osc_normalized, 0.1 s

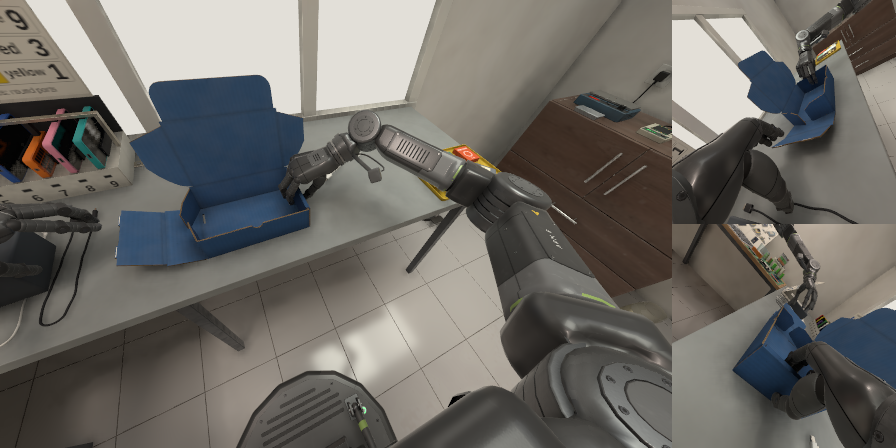R 567 -138 38, 15 30 -94, -8 95 29, 20, tips 15 29 125, 24 64 125, 6 64 125, -10 41 64, -22 39 59. L 527 276 83, 19 -33 -93, -46 80 -37, 93, tips -2 3 121, 21 -103 125, 2 -106 126, -10 -99 123, -28 -103 103. Base. Head -24 40. Camera 182 -33 446, 53 -31 -79, -40 -91 9

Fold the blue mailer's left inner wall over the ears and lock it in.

[0.000, 0.000, 0.000, 0.000, 0.000, 0.000, 0.58, 0.000, 0.000, 0.000, 0.000, 0.000, 0.000, 0.000, 0.000, 0.000, 0.000, 0.000, 0.000, 0.000, 0.000, 0.000, 0.000, 0.000, 0.000, 0.000, 0.000, 0.000, -0.93, 0.000, 0.000, 0.000, 0.000, 0.000, 0.000, 0.000, 0.000, 0.000, 0.000, 0.000, 0.000, 0.000, 0.000, 0.000, 0.000, 0.000, 0.000, 0.000, 0.000]
